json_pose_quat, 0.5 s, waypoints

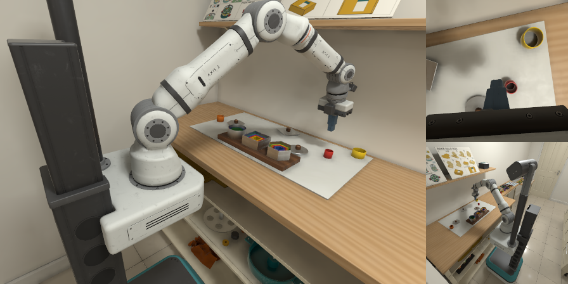R 729 -202 118, 21 -2 -98, -11 -99 0, 0. Base. Camera -187 -531 433, 59 68 -43, 77 -64 4
{"arm": {"position": [0.729, -0.202, 0.118], "rotation": [0.006, 0.993, -0.055, 0.108], "gripper": 0.000}, "base": [0.000, 0.000, 0.000]}

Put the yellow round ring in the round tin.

{"arm": {"position": [0.799, -0.292, 0.093], "rotation": [0.011, 0.990, -0.074, 0.119]}}
